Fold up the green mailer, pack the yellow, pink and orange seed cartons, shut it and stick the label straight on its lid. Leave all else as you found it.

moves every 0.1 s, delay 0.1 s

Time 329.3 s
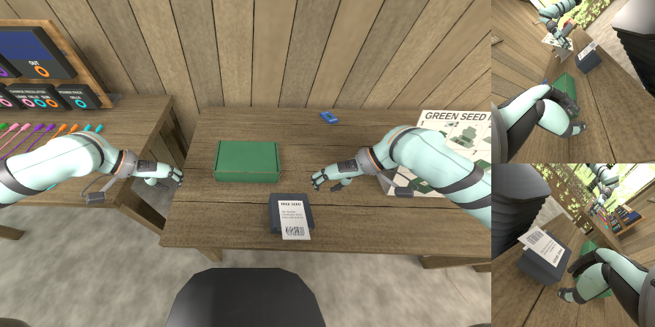C553 R557605303500600500401500517030t513518604i518561606m503561605e628575248 L451603306511599506409512461024t512479604i518442605m503442605e369562249 E500544

L539491510507473484500e514545509
L539490510507473484500e524558512
L539490511507473484500e537569513
L539490511507472484500e552573513
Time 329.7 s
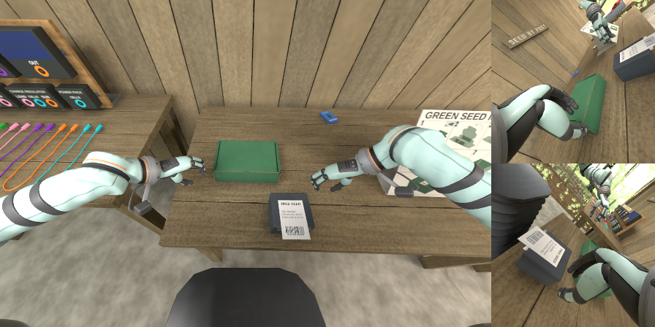C553 R557605303500600500401500517030t513518604i518561606m503561605e628575248 L467600310525595520432532434030t512482604i518439605m503440605e375578253 E500544

L539490511507472485500e566571511
L539490510507472485500e577564506
L540490510507472484500
L537491509506474485500
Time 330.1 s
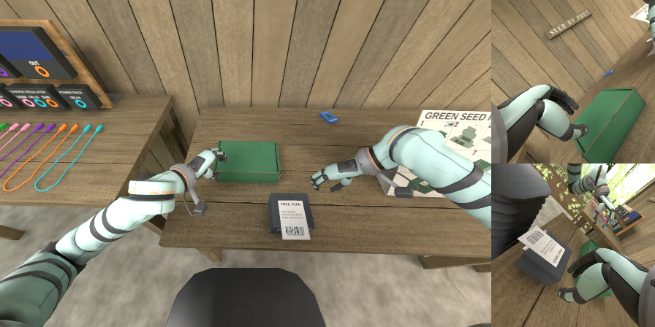C553 R557605303500600500401500517030t513518604i518561606m503561605e628575248 L484596317533585542474551418030t512482604i518439605m503440605e402608257 E500544

L523494504504484491500
L508496500
hold
R498498499
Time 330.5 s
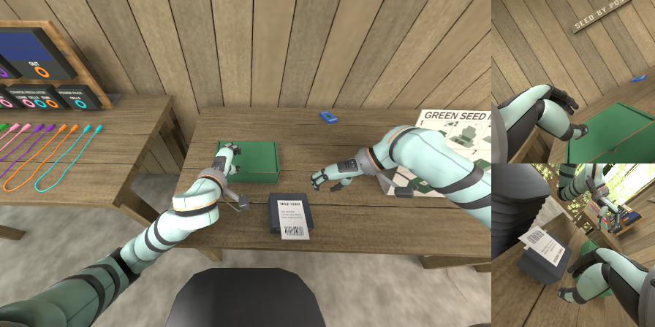C553 R557605303500600500401500517030t513518604i518561606m503561605e627575249 L494594320533577555502557418030t512482604i518439605m503440605e424619256 E500544

hold
hold
B497499500
B489497499
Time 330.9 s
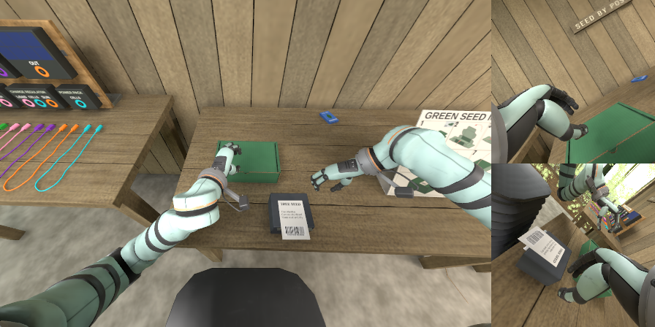C553 R557605303500600500401500517030t513518604i518561606m503561605e628575248 L494594320533577555502557418030t512482604i518439605m503440605e425619256 E500544

L499498497 B478494498
B466491497
B456488497
B449486496
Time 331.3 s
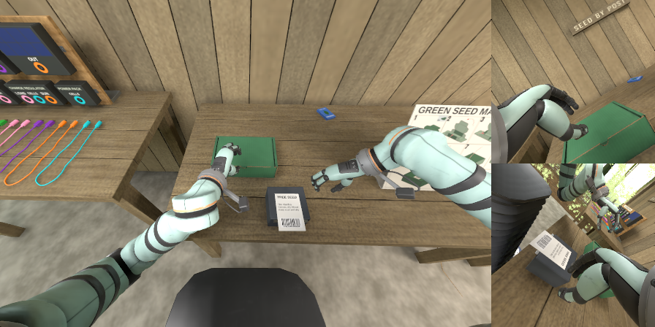C554 R557605302500600500401500517030t513518604i518561606m503561605e628574246 L494594318533577554502557418030t512482604i518439605m503440605e425619253 E500544

B444484495
B440483495
B439483495
B442484495
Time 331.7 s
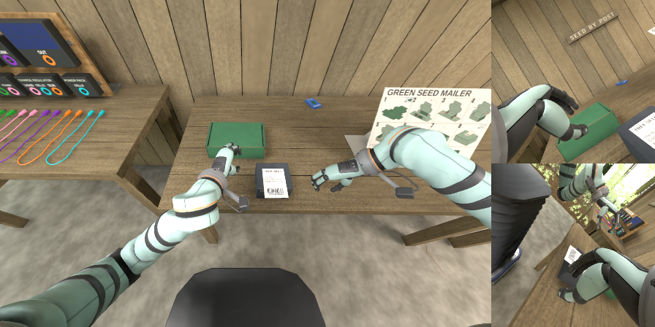C553 R557605303500600500401500517030t513518604i518561606m503561605e628575248 L494594319533577555502557418030t512482604i518439605m503440605e424619255 E500544

B446486495
B452487496
B461489497
B471492498
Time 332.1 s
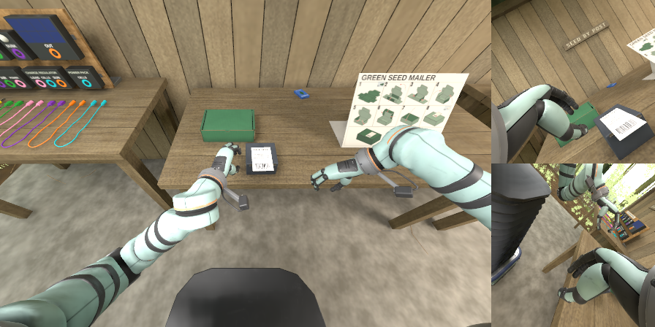C553 R557605304500600500401500517030t513518604i518561606m503561605e628575248 L494594320533577555502557418030t512482604i518439605m503440605e425619256 E500544

B482495498
hold
hold
L502501504 B500500500
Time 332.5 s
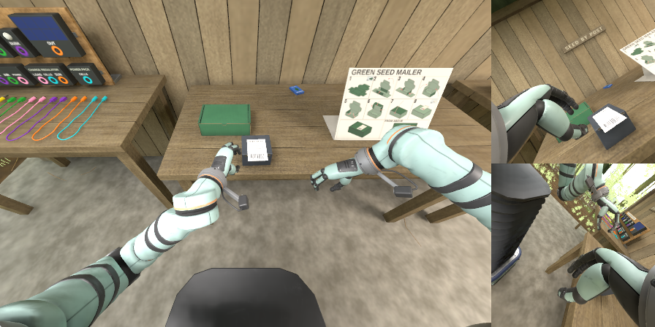C553 R557605304500600500401499517030t513518604i518561606m503561605e627575250 L494594321533577555502558418030t512482604i518439605m503440605e424619258 E500544

L519503505
L534505504500499500500
L526503502
hold
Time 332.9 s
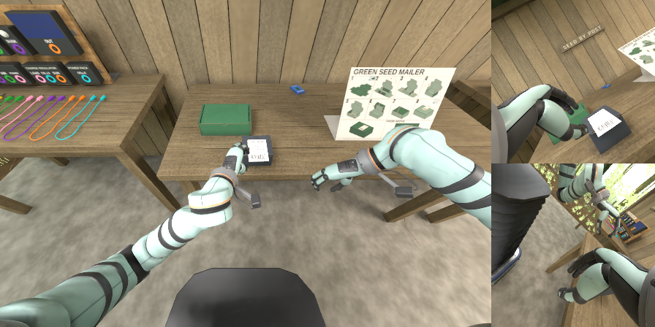C553 R557605303500600500401500517030t513518604i518561606m503561605e628575248 L502596322532577554502557418030t512482604i518439605m503440605e432619258 E500544

hold
hold
hold
hold
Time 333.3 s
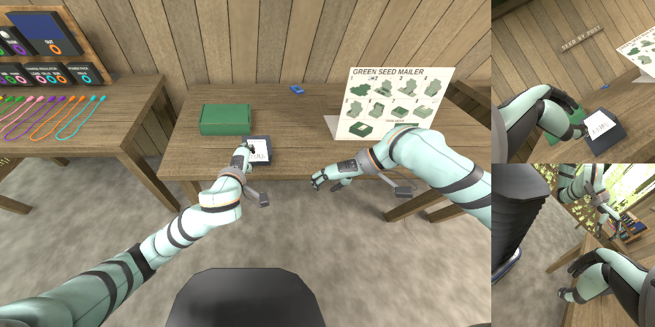C553 R557605303500600500401500517030t513518604i518561606m503561605e627575248 L504596322532577555503557418030t512482604i518439605m503440605e434619258 E500544

hold
L498498499
hold
L498499499
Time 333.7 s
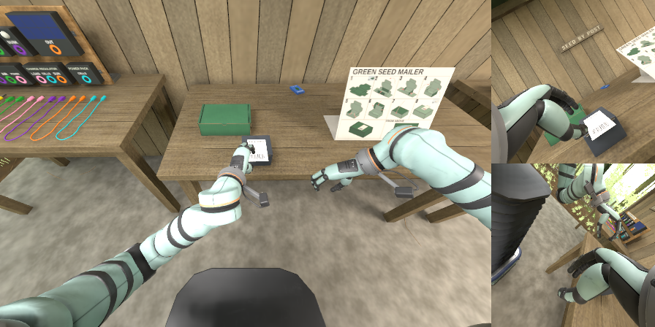C553 R557605303500600500401500517030t513518604i518561606m503561605e627575248 L504596322532577555503557418030t512482604i518439605m503440605e433619258 E500544

Le497498503
hold
L500506501504500500500t500499500
L502521504510500500500t501489498i499506499m500504499
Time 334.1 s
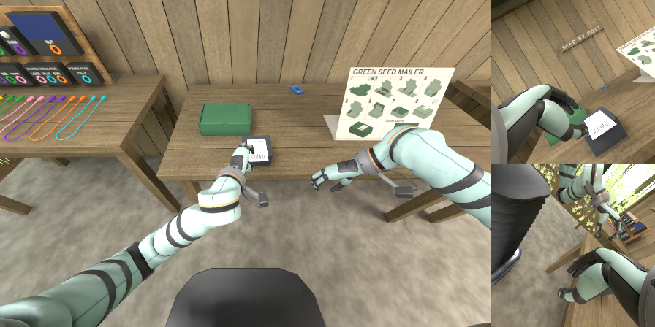C553 R557605303500600500401500517030t513518604i518561606m503561605e627575248 L504597323532577555503558418030t512482604i518439605m503440605e431619258 E500544

L502531507513500500500t500498500i500501500m500502500
L502533507515500500500t501492498i500505499m500503499e480498496
L503531508515501500500t502480494i500513497m500508498e487498499
L504528510513501500500t500498500i500501500m500501500e495498501
